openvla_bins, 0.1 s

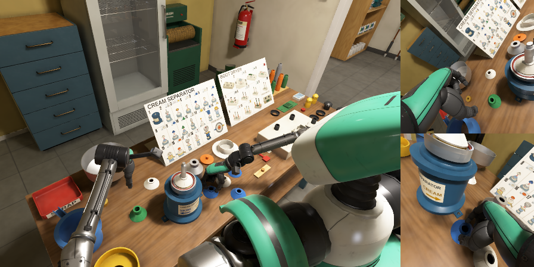R 45 230 1026, -14 90 42, -95 -25 21, 18, tips 16 23 124, 15 68 125, 7 44 68, -10 40 61, -21 40 55. L -223 133 769, -6 77 64, 23 64 -74, 36, tips 15 -11 125, 15 -82 125, 6 -43 74, -10 -40 66, -22 -39 60. Camera 1586, 6 -77 -64

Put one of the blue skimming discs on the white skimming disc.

128 127 127 128 128 128 4 128 128 128 128 128 128 128 128 128 128 128 128 128 128 128 128 128 128 128 128 128 98 128 128 128 128 128 128 128 128 128 128 128 128 128 128 128
